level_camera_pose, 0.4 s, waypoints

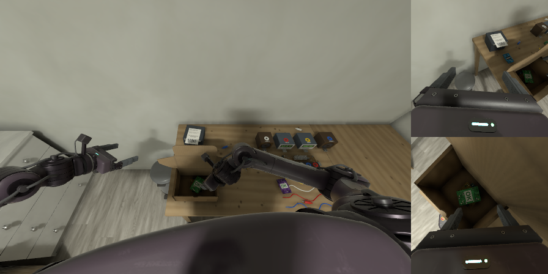R 19 633 229, -27 94 22, 62 -1 78, 82. L -335 504 294, 39 64 66, 86 0 -50, 110. Base. Head -10 53. Camera 1547, 0 80 60, 100 0 0
R505658307473594522562499578082 L416626323539564566586500450110 B500500500 E500500

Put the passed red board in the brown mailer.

R542652307480593530580498559072
